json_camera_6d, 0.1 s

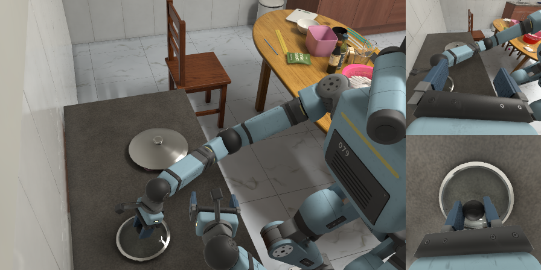R -199 308 1254, -35 80 48, -50 -60 63, 40. L 26 172 992, -8 -51 86, 98 9 15, 94. Camera 1141, 4 -73 -68
{"right": {"position": [-0.199, 0.308, 1.254], "rotation": [-0.791, 0.020, -0.611, -0.501, -0.596, 0.628], "gripper": 0.040}, "left": {"position": [0.026, 0.172, 0.992], "rotation": [0.155, -0.856, -0.494, 0.985, 0.093, 0.148], "gripper": 0.094}}

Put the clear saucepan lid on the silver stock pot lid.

{"right": {"position": [-0.198, 0.281, 1.243], "rotation": [-0.797, 0.012, -0.604, -0.489, -0.600, 0.633], "gripper": 0.030}, "left": {"position": [0.026, 0.172, 0.992], "rotation": [0.155, -0.856, -0.494, 0.985, 0.093, 0.148], "gripper": 0.094}}
